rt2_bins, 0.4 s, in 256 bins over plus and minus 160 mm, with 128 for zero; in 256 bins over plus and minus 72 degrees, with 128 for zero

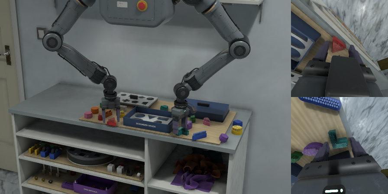R 113 -184 37, 0 0 -100, -97 25 0, 68. L 81 196 39, 0 0 -100, -54 84 0, 66. Base. Camera -1766 -760 928, 87 36 -34, 38 -92 1

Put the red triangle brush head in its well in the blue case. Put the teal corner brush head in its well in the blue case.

0 128 128 127 128 128 128 174 128 128 127 128 128 128 232 128 128 128
